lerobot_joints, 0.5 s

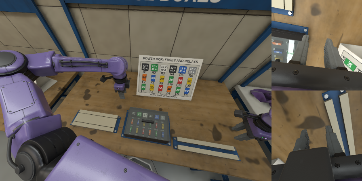R joints 159 57 5 112 -45 -73 132, 443 -387 116, 0 0 -100, -100 -4 0, 38. L joints 133 60 49 123 -47 -92 4, 420 237 150, 0 -1 -100, 97 23 0, 34. Torso joints 734. Base. Head 22 51. Camera 120 30 624, 58 24 -78, 38 -92 0
{"right_j1.pos": 158.7, "right_j2.pos": 56.5, "right_j3.pos": 5.0, "right_j4.pos": 112.4, "right_j5.pos": -45.4, "right_j6.pos": -73.2, "right_j7.pos": 132.1, "right_grip.pos": 40, "left_j1.pos": 132.7, "left_j2.pos": 60.1, "left_j3.pos": 48.6, "left_j4.pos": 123.2, "left_j5.pos": -47.2, "left_j6.pos": -91.5, "left_j7.pos": 4.5, "left_grip.pos": 37, "t1.pos": 734.0, "forward.pos": 0.0, "left.pos": 0.0, "turn_left.pos": 0.0, "pan.pos": 22.5, "tilt.pos": 50.9}

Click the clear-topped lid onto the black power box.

{"right_j1.pos": 158.7, "right_j2.pos": 56.4, "right_j3.pos": 5.0, "right_j4.pos": 112.4, "right_j5.pos": -45.3, "right_j6.pos": -73.2, "right_j7.pos": 132.1, "right_grip.pos": 40, "left_j1.pos": 132.7, "left_j2.pos": 60.2, "left_j3.pos": 48.3, "left_j4.pos": 122.9, "left_j5.pos": -47.5, "left_j6.pos": -91.8, "left_j7.pos": 4.2, "left_grip.pos": 37, "t1.pos": 733.4, "forward.pos": 0.1, "left.pos": 0.0, "turn_left.pos": 0.0, "pan.pos": 22.4, "tilt.pos": 50.9}
